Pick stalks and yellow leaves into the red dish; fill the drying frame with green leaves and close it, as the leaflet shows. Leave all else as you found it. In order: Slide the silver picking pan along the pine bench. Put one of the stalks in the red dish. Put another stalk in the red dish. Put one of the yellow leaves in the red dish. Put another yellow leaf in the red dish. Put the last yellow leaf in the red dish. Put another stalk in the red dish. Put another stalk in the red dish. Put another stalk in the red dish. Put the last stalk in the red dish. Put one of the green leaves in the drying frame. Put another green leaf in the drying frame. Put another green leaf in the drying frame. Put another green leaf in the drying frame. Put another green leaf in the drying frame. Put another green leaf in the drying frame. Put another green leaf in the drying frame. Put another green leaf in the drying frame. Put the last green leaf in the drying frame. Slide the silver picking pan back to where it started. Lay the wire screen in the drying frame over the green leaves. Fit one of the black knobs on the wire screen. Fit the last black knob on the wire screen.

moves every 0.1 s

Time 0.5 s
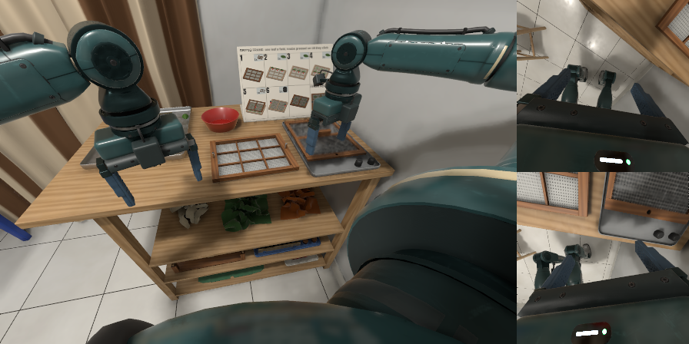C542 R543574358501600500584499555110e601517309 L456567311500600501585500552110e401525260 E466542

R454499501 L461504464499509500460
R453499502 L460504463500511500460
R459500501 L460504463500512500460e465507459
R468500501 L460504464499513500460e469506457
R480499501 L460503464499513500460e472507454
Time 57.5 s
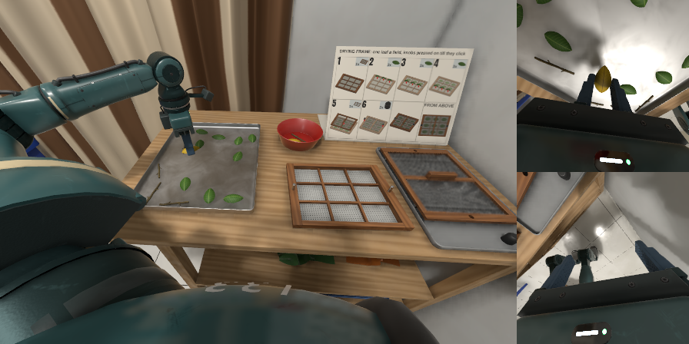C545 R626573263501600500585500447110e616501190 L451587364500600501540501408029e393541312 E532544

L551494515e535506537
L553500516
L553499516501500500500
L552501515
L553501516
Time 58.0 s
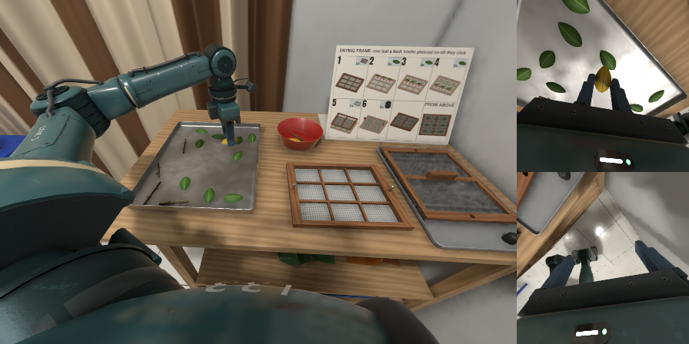C545 R626572263501600500585500447110e616501190 L476586371500600501540501408029e414544330 E532544

L553501516
L553500516
L553500516
L552500516
L552500516502500499500
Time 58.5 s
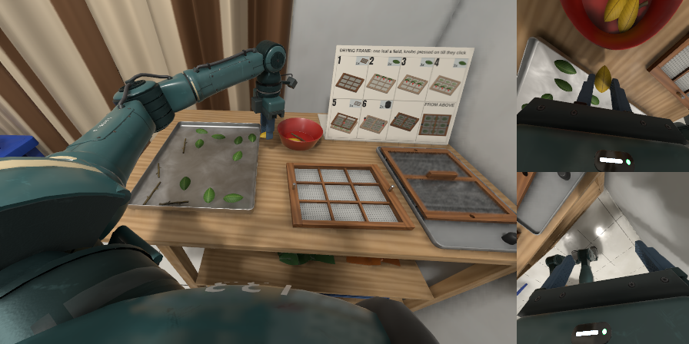C545 R626573263501600500585500447110e616501190 L508586380500600500540500408029e443544339 E532544

L552501516
L551505516
L547511516
L532519511
L516524506501500499510
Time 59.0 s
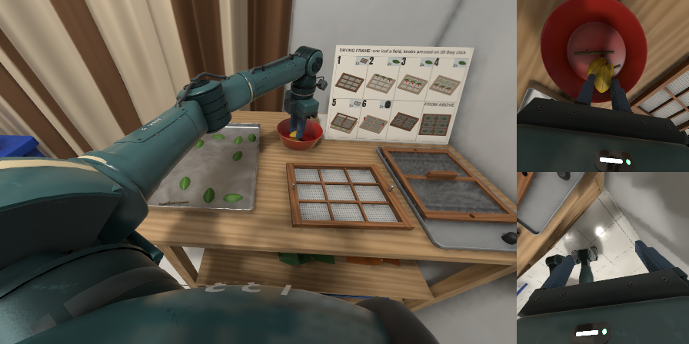C545 R626573263500600500585500447110e616501190 L530592386500600501540501408029e473543337 E532544

L505518503501500499507
L501506502
hold
hold
hold
L494489500500498500500e493492503
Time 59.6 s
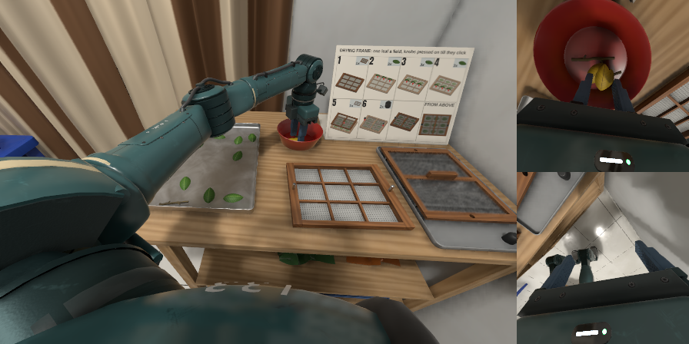C545 R626573263500600500585500447110e616501190 L531595387501600502540501408036e474545336 E532544

L487479500500496500500
L471480500500491500500
L456488499499486500500
L448495499499482500500
L447498499499480500500
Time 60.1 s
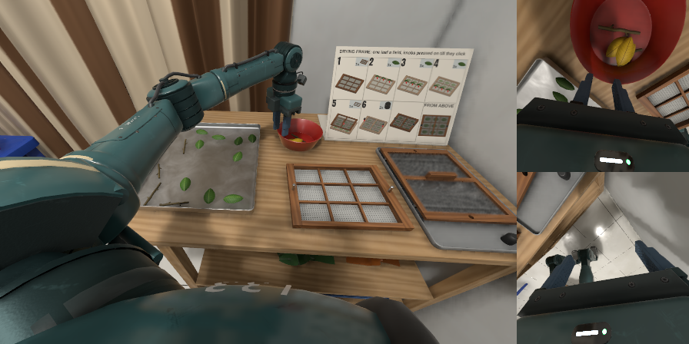C545 R626573263500600500585500447110e616501190 L517588387501600502554501416036e455544340 E532544

L448500499499479500500
L448500500499477500500e454501495
L447500500499476500500e455499492
L447500500499475500500e458500490
L448500499499475500500e462500489
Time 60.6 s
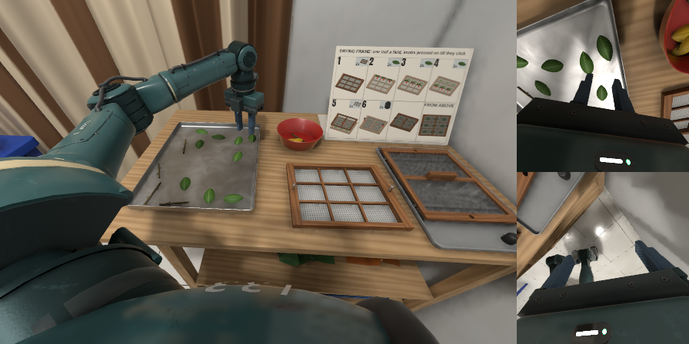C545 R626573263500600500585500447110e616501190 L485588387500600501587500450036e430545336 E532544

L449500499499475500500e463500486
L448500499499476500500e465499485
L448500500499477500500e467496484
L448500500499478500500
L448500500500479501500
